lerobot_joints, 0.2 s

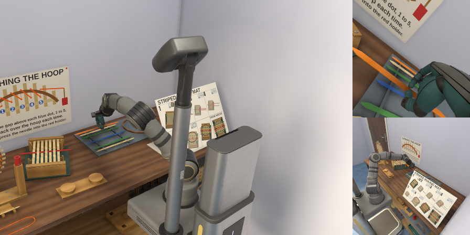R joints -56 38 -65 94 41 35 -6, 584 56 104, 0 3 -100, 97 -23 -1, 0, tips 14 29 90, 16 47 91, 5 34 54. Torso joints 446. Base. Camera -763 869 990, 64 -62 -46, -67 -74 8
{"j1.pos": -56.0, "j2.pos": 38.1, "j3.pos": -64.7, "j4.pos": 93.9, "j5.pos": 41.2, "j6.pos": 35.4, "j7.pos": -5.6, "grip.pos": 0, "thumb_x.pos": 14.3, "thumb_y.pos": 28.8, "thumb_z.pos": 90.1, "index_x.pos": 15.9, "index_y.pos": 47.2, "index_z.pos": 91.3, "middle_x.pos": 4.7, "middle_y.pos": 34.1, "middle_z.pos": 53.5, "t1.pos": 446.3, "forward.pos": 0.0, "left.pos": 0.0, "turn_left.pos": 0.0}

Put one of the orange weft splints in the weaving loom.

{"j1.pos": -75.4, "j2.pos": 44.0, "j3.pos": -77.7, "j4.pos": 100.0, "j5.pos": 36.4, "j6.pos": 39.6, "j7.pos": 18.0, "grip.pos": 0, "thumb_x.pos": 14.9, "thumb_y.pos": 33.4, "thumb_z.pos": 88.1, "index_x.pos": 16.1, "index_y.pos": 43.6, "index_z.pos": 89.3, "middle_x.pos": 4.6, "middle_y.pos": 34.1, "middle_z.pos": 53.6, "t1.pos": 446.2, "forward.pos": 0.1, "left.pos": 0.2, "turn_left.pos": 0.0}
